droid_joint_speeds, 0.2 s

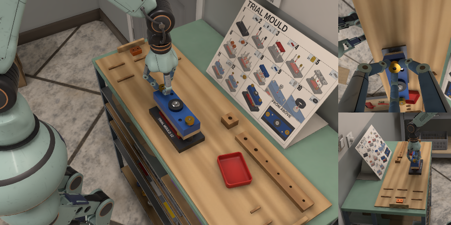R joints 38 15 113 7 45 18, 334 -266 127, 0 0 -100, 49 -87 0, 22, tips 0 -19 146, 16 9 147, -17 9 146. Torso joints 267. Base. Camera -225 -749 848, 51 42 -75, 62 -79 -2

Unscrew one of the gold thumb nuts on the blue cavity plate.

[0.00, -0.02, 0.01, 0.01, 0.00, -2.26, 0.95, 0.000, 0.000, 0.000, 0.000, 0.000, 0.000, 0.000, 0.000, 0.000, 0.000, 0.000, 0.000, 0.00]
